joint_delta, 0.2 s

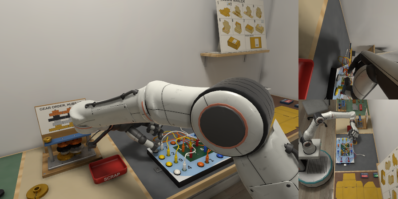R joints -24 30 80 -106 128 11, 590 -3 57, -53 -63 -57, 71 -70 12, 6, tips 24 47 155, 25 86 157, 9 62 101, -14 57 93, -31 56 82. Torso joints 296. Base. Camera 90 313 419, 84 -44 -31, -48 -88 -3

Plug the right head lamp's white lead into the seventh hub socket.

R502501439476551443502t500499500i500502500m500500503r500501501l500500502 B500500500
